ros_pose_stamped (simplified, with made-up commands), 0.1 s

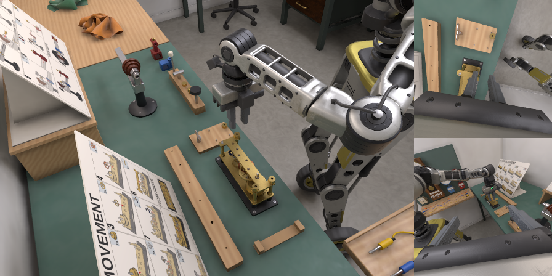R 411 -125 1195, -6 93 -35, 100 7 1, 110. L 441 233 965, -1 0 -100, -91 -41 1, 24. Base. Camera 505 815 1536, 2 -68 -73, -100 4 -6
right_pose: {position: {x: 0.4112, y: -0.1247, z: 1.1954}, orientation: {x: -0.558, y: -0.603, z: -0.392, w: 0.414}}
right_gripper: {position: 0.1100}
left_pose: {position: {x: 0.4409, y: 0.2328, z: 0.9647}, orientation: {x: 0.841, y: -0.541, z: -0.005, w: 0.001}}
left_gripper: {position: 0.0238}
base: {forward: 0.0000, left: 0.0000, turn_left: 0.000}

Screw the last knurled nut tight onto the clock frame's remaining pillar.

right_pose: {position: {x: 0.4111, y: -0.1248, z: 1.1955}, orientation: {x: -0.558, y: -0.603, z: -0.392, w: 0.414}}
left_pose: {position: {x: 0.4586, y: 0.1839, z: 0.9637}, orientation: {x: 0.937, y: -0.350, z: -0.003, w: -0.002}}
base: {forward: -0.0002, left: 0.0000, turn_left: 0.000}
